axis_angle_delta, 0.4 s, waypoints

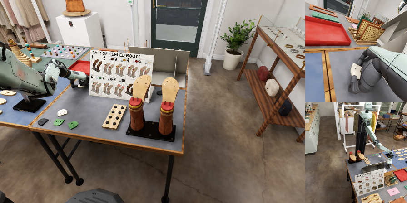R 713 338 2, 11 14 -98, 78 -63 0, 27, tips 22 24 130, 23 87 130, 8 53 85, -13 48 76. Base. Camera -103 -450 714, 73 21 -65, 29 -96 1

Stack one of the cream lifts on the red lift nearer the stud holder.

position: 0.0 -0.1 0.3; gripper: 1.2; thumb: 0.0 0.7 -0.2; index: 0.0 -0.7 -0.2; middle: 0.0 0.1 -0.6; ring: 0.0 0.2 -0.5
base: 0.0 0.0 0.0
